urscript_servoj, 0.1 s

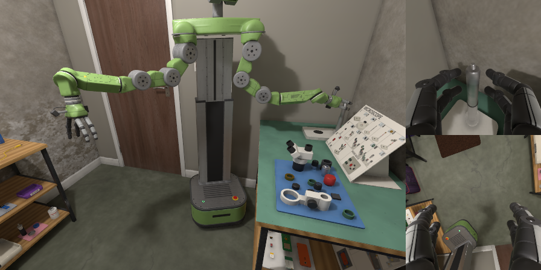R joints 58 44 35 25 144 125 -155, 432 -697 997, 15 2 -99, -58 -81 -11, 126, tips 18 -74 147, 18 74 147, -18 74 147, -18 -74 147. L joints 71 -17 60 54 122 43 -52, 180 807 987, -14 94 -31, 99 14 -1, 43, tips 19 29 146, 18 -29 146, -18 -29 147, -18 30 146. Torso joints 739. Base. Camera 1266 -223 1348, -90 9 -42, 11 99 -3
servoj([1.0159, 0.7752, 0.6027, 0.4343, 2.5166, 2.1820, -2.6966]) # right
rq_move(0) # right
set_thumb([0.018, -0.074, 0.147]) # right
set_index([0.018, 0.074, 0.147]) # right
set_middle([-0.018, 0.074, 0.147]) # right
set_ring([-0.018, -0.074, 0.147]) # right
servoj([1.2310, -0.3031, 1.0482, 0.9457, 2.1301, 0.7536, -0.9077]) # left
rq_move(169) # left
set_thumb([0.019, 0.029, 0.146]) # left
set_index([0.018, -0.029, 0.146]) # left
set_middle([-0.018, -0.029, 0.147]) # left
set_ring([-0.018, 0.030, 0.146]) # left
set_torso([0.739])
set_base([0.000, 0.000, 0.0000])

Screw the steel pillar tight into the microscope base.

servoj([1.2389, -0.3057, 1.1123, 0.9066, 2.2135, 0.8203, -1.0230]) # left
set_thumb([0.019, 0.030, 0.146]) # left
